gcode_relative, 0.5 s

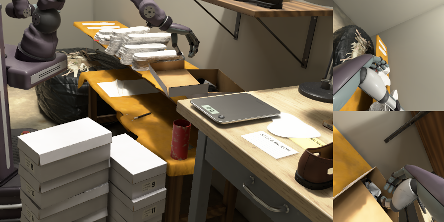R 204 -772 367, -6 -40 -91, 69 -68 25, 19, tips 15 25 140, 21 59 140, 4 59 141, -12 59 136, -27 62 121. L 599 81 425, 58 -80 17, -79 -51 33, 114, tips 15 24 137, 21 -109 141, 4 -109 141, -13 -110 136, -28 -111 118. Camera -1430 -1173 829, 88 25 -40, 31 -95 8

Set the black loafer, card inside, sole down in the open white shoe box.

T1 G91 G1 X-6.4 Y19.8 Z11.1 A-1.0 B2.0 C-1.1 S18.6
T2 G91 G1 X0.2 Y0.2 Z-0.1
